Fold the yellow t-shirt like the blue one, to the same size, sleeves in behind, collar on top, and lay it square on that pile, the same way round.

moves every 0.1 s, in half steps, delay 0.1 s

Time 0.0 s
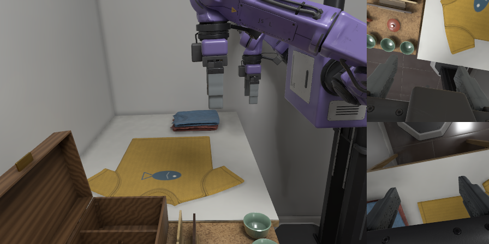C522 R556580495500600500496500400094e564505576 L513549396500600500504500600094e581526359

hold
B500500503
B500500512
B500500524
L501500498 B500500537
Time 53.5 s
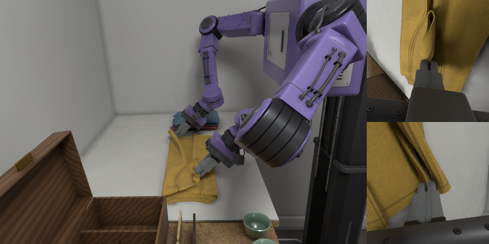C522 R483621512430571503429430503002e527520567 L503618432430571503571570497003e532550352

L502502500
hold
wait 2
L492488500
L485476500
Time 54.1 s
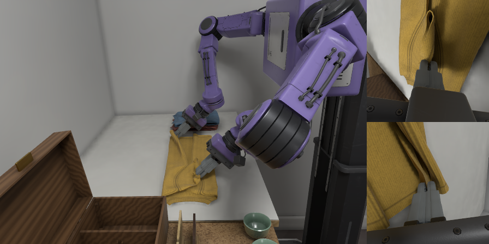C522 R484621512429571503429429503002e527520567 L503619432429571503571571497003e532551352

L478466502
L476462502
L469460502
L467462500
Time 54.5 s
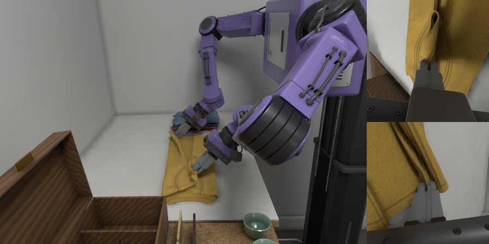C522 R483621512429571503429429503002e527520567 L500614432429571503571571497003e532549351

L457460503
L451462502
L447462503
L449468503
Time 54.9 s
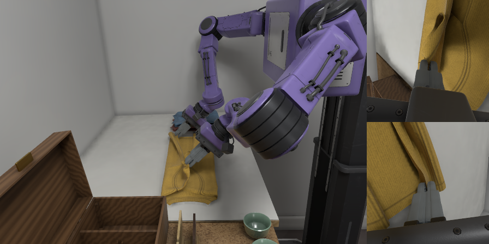C522 R483621512429571503429429503002e527520567 L494608432430571503571571497003e530545350

L466484503
L486506502
L510530499
L526546497
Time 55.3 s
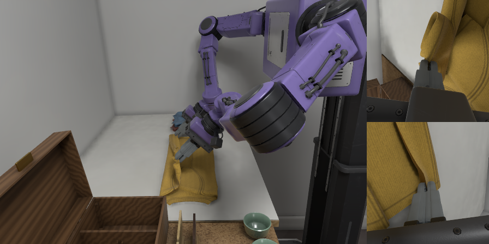C522 R483621512429571503429429503002e527520567 L488606433430571503571571497003e529544350

L534550497
L536548497
L537542499
L539536498
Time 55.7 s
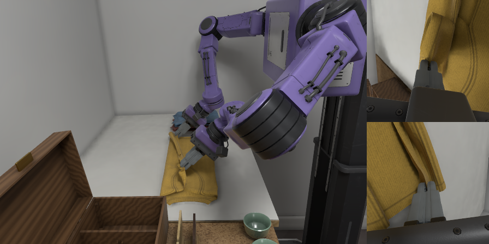C522 R483621512429571503429429503002e527520567 L493613432429571503571571497003e530547351

L539530498
L537524499
L529516499
hold
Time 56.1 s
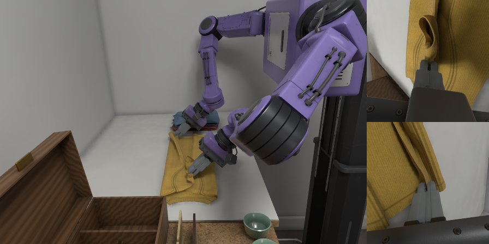C522 R483621512429571503429429503002e527520567 L499618432429571503571571497003e532550352

hold
hold
hold
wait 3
R504498501500500500518 L500500500500500500517
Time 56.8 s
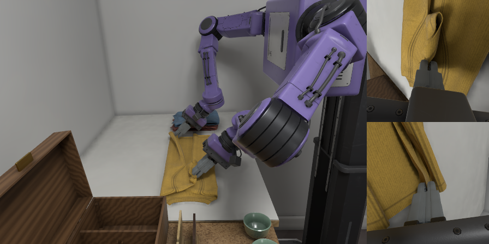C522 R483621512429571503429429503002e527520567 L500619432430571503571571497003e532550352

R508498500
R513498501
R514498498 L502500500
R516500498500500498500 L512498499499500496500
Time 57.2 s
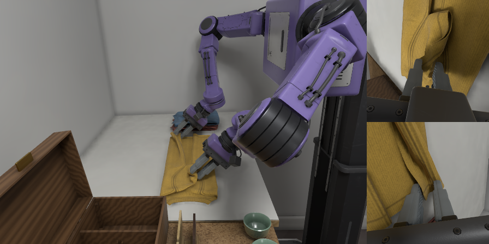C522 R485621512429571503429429503020e527520567 L500619432430571503571571497020e532550352

R516500498499500494500 L524496498500500492500
R522498498499500490500 L532494498499500488500
R531496498499500488500 L537492499498500484500
R537494499500500485500 L539490498499500482500
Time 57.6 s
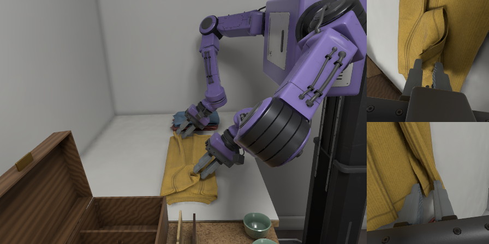C522 R488620512432574503427432503020e528519568 L505618432433575503575567497020e532550351

R537492499499500482500 L537490499498500478500
R535488499498500476500 L539490498499500473500
R535486499498500469500 L539490498498500468500
R532482498499500463500 L537488499499500463500
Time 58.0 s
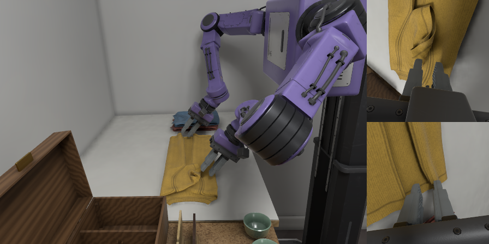C522 R494619512441581502419441503020e529515570 L511616432444583502583556496020e532548350

R531478498498500461500 L534484497498500461500
R528474497498500459500 L527482499498500459500
R526472497496500460500 L520480499498500461500
R522470496496500462500 L513476501499500463500
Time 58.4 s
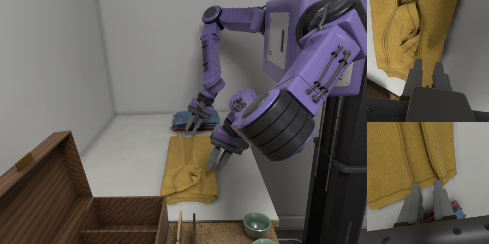C522 R498616511458590502410457504020e531510571 L515614431461592502592539496020e532546349

R518468497497500464500 L508474500498500468500
R516468498497500466500 L502472500498500469500
R514466498498500468500 L498472500499500471500
R514466498498500469500 L492472500499500471500
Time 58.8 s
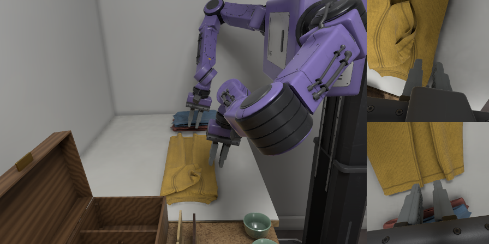C522 R501611511476597501403476504020e532503572 L516610431478598501597522496020e531543348

R512468499499500471500 L490472501498500476500
R508476500499500480500 L492478500499500482500
hold
hold
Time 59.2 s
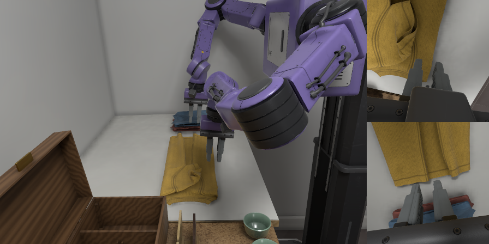C522 R503606511490599500401490504020e533498571 L515606431490600500599510496020e529540348

hold
L500500500
hold
L498500500500500500493
L488500503
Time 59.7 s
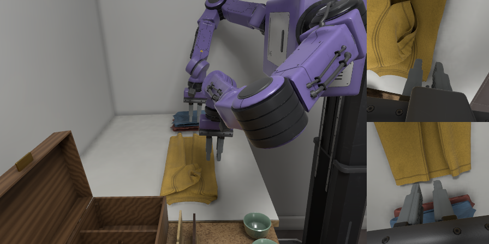C522 R503606511491600500401491504020e534498571 L515606431492600500600508496020e529540348

L477502506500500498500
L467502507499500496495
L461504508
L461506508501500496497
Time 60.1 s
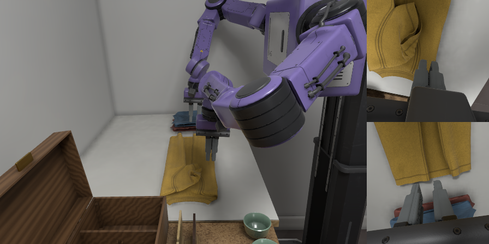C522 R503606511491600500401491504020e534498571 L511606432493600500600507496006e527540350

L461508508501500496500
L463508508500500494500
L461510508
L461510508499500494500
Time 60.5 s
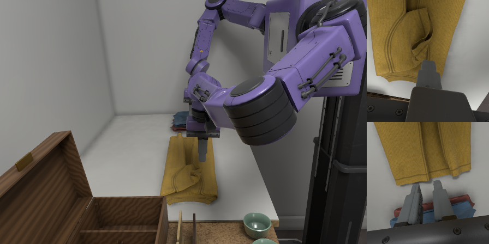C522 R503606511491600500401491504020e534498571 L505607433496600500600504496000e526540352

L459512508499500494500
L459514508500500494500e490512519
L459516508
L456520507
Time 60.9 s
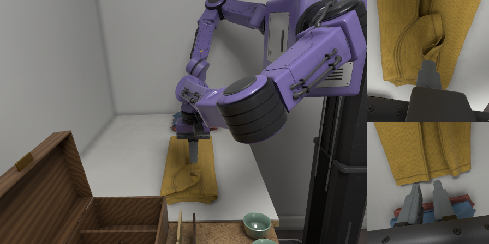C522 R503606511491600500401491504020e534498571 L498609435499600500600501496000e523542356

L454524508500500498500
L457530509
L465536507
L483544504
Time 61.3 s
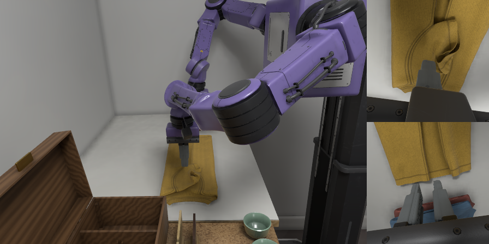C522 R503606511491600500401491504020e534498571 L492613436501600500600499496000e522544360

L500546502
R501500498 L520538499500500502500
L534524497
L545512497
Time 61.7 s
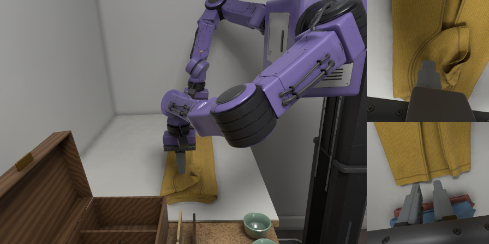C522 R503606511491600500401491504020e533498571 L492620436500600500600500496000e523546360

L553506497
L559502495
L559502495
L558500493
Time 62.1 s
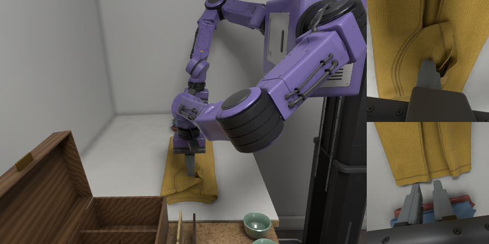C522 R503606511491600500401491504020e533498571 L499621436500600500600500496000e524547358

L558500493
L554500494
L548498496
L543492497
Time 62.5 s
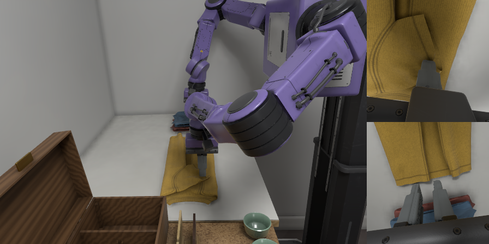C522 R503606511491600500401491504020e533498571 L508621435500600500600500496000e527547355

L538482496
L532470498
L525462500
L516460500
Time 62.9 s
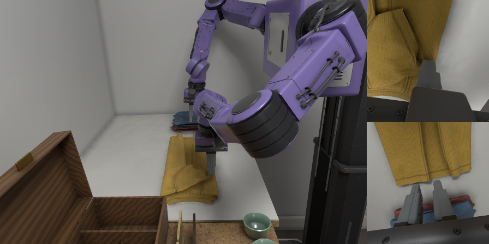C522 R503606511491600500401491504020e533498571 L514619434500600500600500496000e528547353

L510460499
L504460499
L502460500
L500460500
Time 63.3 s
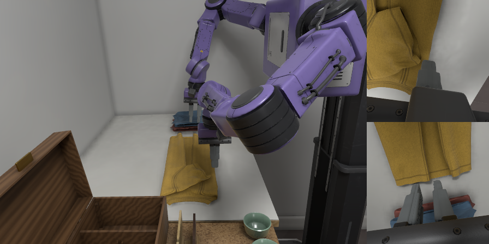C522 R503606511491600500401491504020e533498571 L516612434500600500600500496000e528544352

L500462500
L500472500
hold
hold
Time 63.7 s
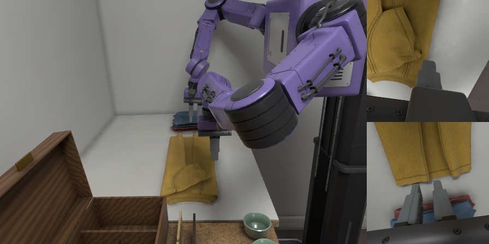C522 R503606511491600500401491504020e533498571 L516607434500600500600500496000e527542352

hold
hold
hold
Re492480485
Re483458465
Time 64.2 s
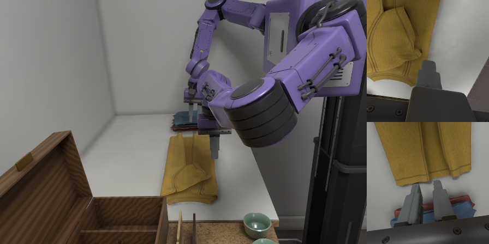C522 R503606511491600500401491504020e533498571 L516606434500600500600500496000e527541352

Re476438446
Re473432435
Re476434432
hold
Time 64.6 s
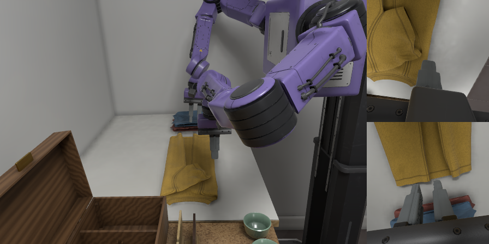C522 R503606511491600500401491504020e529488562 L516606434500600500600500496000e527541352

hold
hold
hold
hold
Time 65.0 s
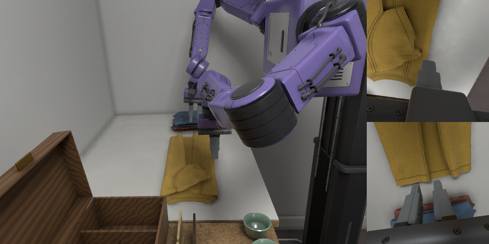C522 R503606511491600500401491504020e529485559 L516606434500600500600500496000e527541352

hold
R504496499500510498520 L488496501500508500540
R506492500500518498500 L474492503500516500500
R510488499499526496500 L465488507500522500500
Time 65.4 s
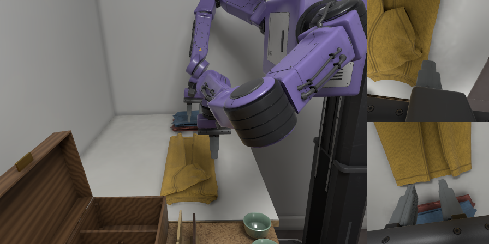C522 R503605511491600500401491508040e529485559 L515605434500600500600500493028e526541352

R510486499500530498500 L461486508500524500500
R512484497500532498500 L461484510500524500500
R512484497500532498500 L459484510500526500500
R512482497497532497500 L460482514500526500500e484490517
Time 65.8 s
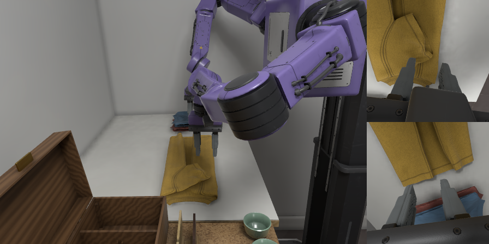C522 R505603511493600501403492522040e530484560 L509604436500600500598500481040e524539353

R512482497497534497500 L459482517500528500500
R512480497497536497500 L460480521500530500500
R512480497499536496500 L458478523500530500500
R514478497499538496500 L459478525500530500500
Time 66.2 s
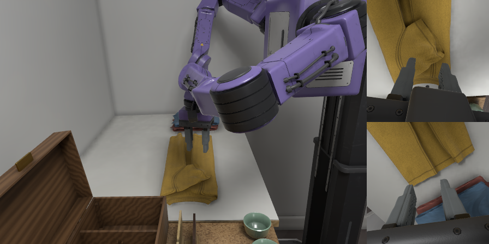C522 R507600510494600501409495540040e532484562 L503601438500600500594500466040e521537356

R514478497499538496500 L457476527500532502500
R514476497497540497500 L458474531500532500500
R514474497497540497500 L459472533500534500500
R514472497497542497500 L460472537500534500500
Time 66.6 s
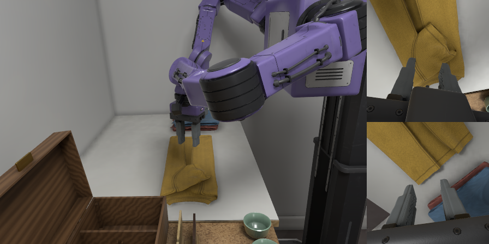C522 R509596510497600501421497561040e535483564 L495596443500600499586499448040e516533362

R511472495499544496500 L460472539500536500500
R511470495499544496500 L463470540502536501500
R511470493499544496500 L463470542502536500500
R511468495498544499500e521488509 L464468544500538502500
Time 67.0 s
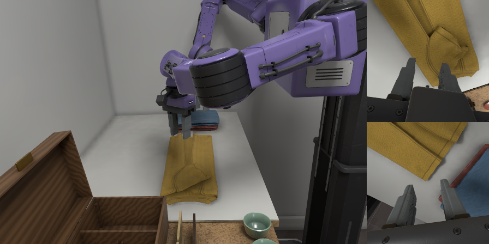C522 R511592509499600500435499576040e537482566 L490592448500600500576500434040e513530367

R511468495498544500500 L467466550500540500500
R511466495499542502500 L467464556500542502500
R509464496499542502500 L469464564500542500500
R507464494499540504500 L468464570500544500500
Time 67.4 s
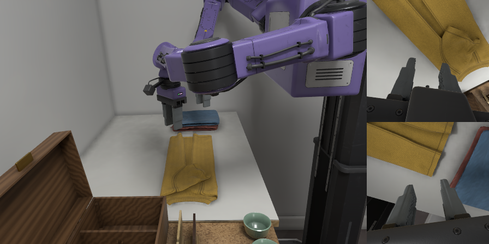C522 R512587508498600500455499589040e540480568 L484587456500600500559500420040e509526375

R507464494499540504500 L470462576500542500500
R507462494499540504500 L473462581500542500500
R507462496499538504500 L476462585502540501500
R507462496499538504500 L481464585502540501500
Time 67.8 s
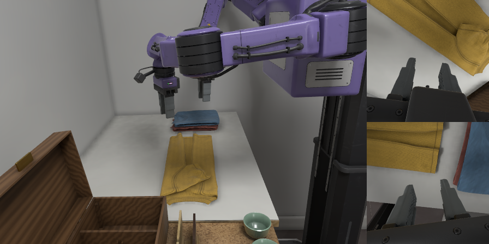C522 R513581507496600500476499597040e544478569 L479581468501600499539499408040e506521387

R505464497499536504500 L485464586502538501500
R505466495499536502500 L491466585500538500500
R503468495499532502500 L495466584500536500500
R501470498499524502500 L500468582501530498500
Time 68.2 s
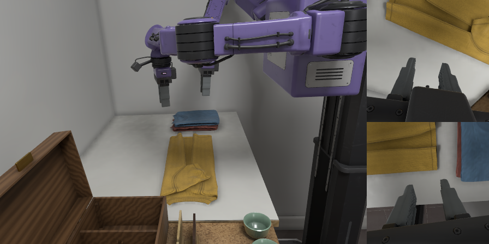C522 R514575507494600500496500600040e548476571 L477576482501600500519499402040e505517401

R501472498 L504470581501526496500
R503472497 L511472582500520494500
R501472496 L515472583500518494500
R501472498 L520472586502518493500
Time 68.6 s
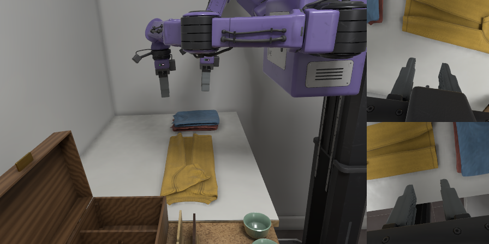C522 R514571506493600500504500600040e551475572 L477571495503600499505499400040e508514416

R501476498 L521474583502516493500
R501482498 L518482561
L511490534501506498500
hold
